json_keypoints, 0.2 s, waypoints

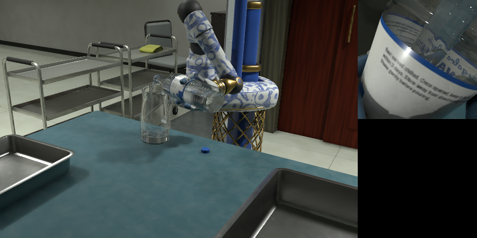R 278 543 229, 88 47 -1, 1 -3 -100, 60, tips 0 -51 145, 20 24 141, -21 24 141. Camera 560 1709 587, -21 -92 -34, -98 22 2
{"arm": {"points": [171.7, 486.8, 230.1, 277.3, 544.5, 269.3, 277.9, 542.2, 189.4], "thumb": [0.0, -50.6, 145.4], "index": [20.0, 23.7, 140.6], "middle": [-21.1, 24.5, 141.0]}}

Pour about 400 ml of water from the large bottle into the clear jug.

{"arm": {"points": [171.6, 486.1, 235.8, 277.7, 543.3, 266.6, 277.2, 542.1, 201.1], "thumb": [0.0, -16.9, 138.5], "index": [6.8, 3.9, 134.5], "middle": [-6.4, 3.4, 134.4]}}
